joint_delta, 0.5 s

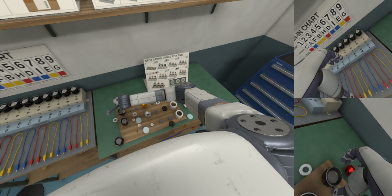R joints 53 20 -88 93 21 -63 65, 526 24 98, 0 0 -100, 94 34 0, 68, tips 15 6 125, 23 88 125, 6 88 125, -10 40 66, -21 39 60. L joints -13 64 43 122 71 -90 13, 412 470 400, 0 0 -100, -100 0 0, 96, tips 15 12 123, 21 -106 124, 4 -106 125, -13 -107 122, -28 -104 102. Torso joints 844. Base. Head -22 55. Camera 117 -27 745, 53 -21 -82, -37 -93 0

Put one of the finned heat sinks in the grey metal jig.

R465483493441465547504501t500499500i500500500m500499500r499500500l500500500 B500500500 E500500
